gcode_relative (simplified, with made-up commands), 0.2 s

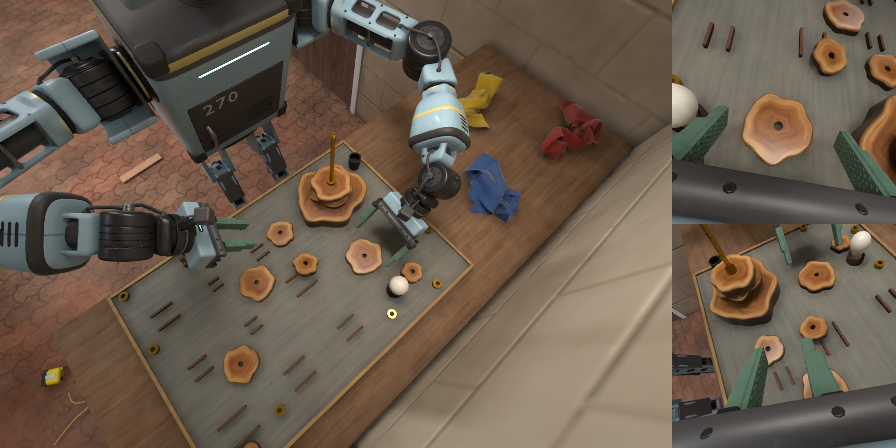R 422 -195 204, 18 69 -71, 97 -24 1, 36. L 577 40 82, -6 -71 -70, -100 9 -1, 110. Base. Camera 706 -228 794, -29 29 -91, 64 76 4

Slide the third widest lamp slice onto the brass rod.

G4 P0
